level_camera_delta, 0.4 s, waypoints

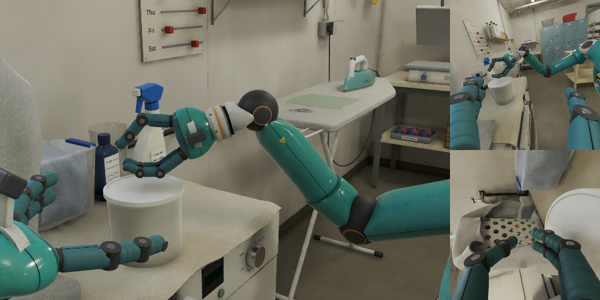R -165 260 816, -95 29 -15, 28 96 4, 22, tips 0 -21 145, 12 18 147, -12 18 147. L -137 223 483, 46 7 89, 86 22 -46, 126, tips 0 75 145, 12 -74 147, -12 -74 147. Camera 452, 0 30 96, 100 0 0

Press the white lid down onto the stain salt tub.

R583471508500500498521t500490500i500511500m500510500 L500500500
